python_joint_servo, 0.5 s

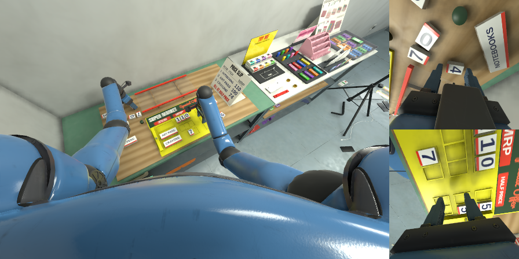R joints -22 22 90 0 -112 82, 524 -31 889, 0 1 -100, 86 50 1, 47. L joints 26 41 51 9 -88 117, 636 452 856, 14 -11 -98, 60 80 0, 54. Torso joints 686. Base. Camera 93 2 1591, 44 1 -90, 3 -100 0
right.servo_j([-0.392, 0.386, 1.570, 0.004, -1.948, 1.436])
right.gripper.move(0.047)
left.servo_j([0.460, 0.720, 0.888, 0.156, -1.530, 2.039])
left.gripper.move(0.054)
torso.move(0.686)
base.move(0.000, 0.000, 0.000)

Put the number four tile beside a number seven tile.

right.servo_j([-0.392, 0.386, 1.569, 0.004, -1.948, 1.436])
left.servo_j([0.460, 0.727, 0.853, 0.157, -1.501, 2.034])
left.gripper.move(0.030)
